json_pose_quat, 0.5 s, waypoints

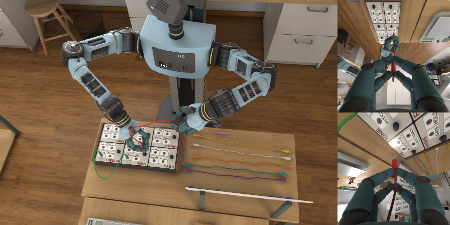R 539 -23 194, 35 57 -75, -85 52 0, 2, tips 19 -6 131, 19 12 131, -19 5 131, -19 -6 131. L 513 131 423, 9 -66 -74, 99 13 0, 0, tips 19 3 131, 19 -7 132, -19 -10 130, -19 8 130. Base. Camera 965 296 1383, -45 -19 -87, -26 96 -8
{"right": {"position": [0.539, -0.023, 0.194], "rotation": [0.310, -0.458, 0.814, 0.174], "gripper": 0.002, "thumb": [0.019, -0.006, 0.131], "index": [0.019, 0.012, 0.131], "middle": [-0.019, 0.005, 0.131], "ring": [-0.019, -0.006, 0.131]}, "left": {"position": [0.513, 0.131, 0.423], "rotation": [0.270, 0.616, 0.702, -0.235], "gripper": 0.000, "thumb": [0.019, 0.003, 0.131], "index": [0.019, -0.007, 0.132], "middle": [-0.019, -0.010, 0.130], "ring": [-0.019, 0.008, 0.130]}, "base": [0.000, 0.000, 0.000]}

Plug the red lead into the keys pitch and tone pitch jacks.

{"right": {"position": [0.547, -0.043, 0.328], "rotation": [0.300, -0.488, 0.799, 0.184], "gripper": 0.000, "thumb": [0.019, 0.003, 0.127], "index": [0.019, -0.002, 0.125], "middle": [-0.019, -0.006, 0.125], "ring": [-0.019, 0.005, 0.125]}, "left": {"position": [0.513, 0.152, 0.302], "rotation": [0.265, 0.618, 0.704, -0.230], "thumb": [0.019, -0.004, 0.127], "index": [0.019, 0.008, 0.125], "middle": [-0.019, 0.001, 0.125], "ring": [-0.019, -0.003, 0.125]}}
